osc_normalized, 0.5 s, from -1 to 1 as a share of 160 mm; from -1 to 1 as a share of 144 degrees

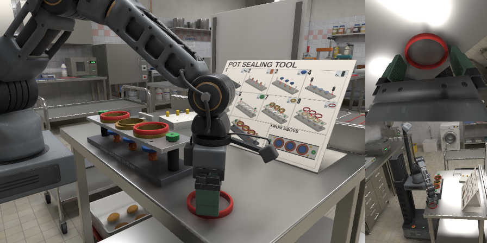R 327 -452 26, -1 0 -100, -76 -65 0, 94. Base. Camera 24 -754 273, 60 76 -24, 78 -62 -1

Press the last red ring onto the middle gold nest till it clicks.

[-0.001, -0.003, -0.056, 0.000, 0.000, 0.000, -0.66, 0.000, 0.000, 0.000]
